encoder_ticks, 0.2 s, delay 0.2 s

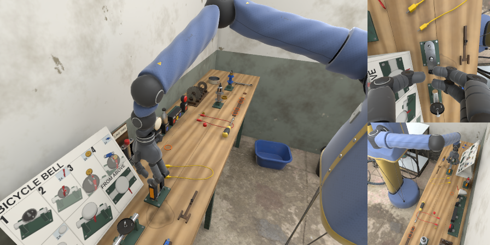R joints 105 2 -116 95 -63 13 10, 703 168 128, 0 0 -100, -99 12 0, 13, tips 0 -18 159, 15 17 160, -15 17 160. Torso joints 781. Base. Camera 333 610 736, 39 -75 -54, -88 -47 2
3244,2066,725,3131,1333,2192,2160,13,0,-18,159,15,17,160,-15,17,160,781,0,0,2048

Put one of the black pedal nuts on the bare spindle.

3217,2079,766,3126,1290,2169,2405,13,0,-18,159,15,17,160,-15,17,160,781,0,0,2048
